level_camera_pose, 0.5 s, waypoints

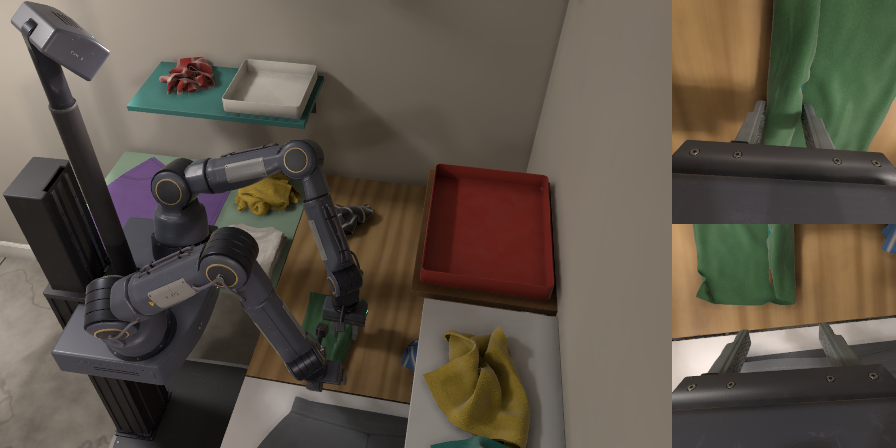R -53 1333 828, 17 91 37, 97 -9 -22, 80. L -3 1389 999, -1 100 0, -97 -1 23, 41. Base. Camera 2154, -1 70 72, 100 2 0
R487833457517591537597491478080 L499847500499600500403499523041 B500500500

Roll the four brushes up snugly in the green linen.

R485833459515593534597493478067 L499844500499600500403499523046
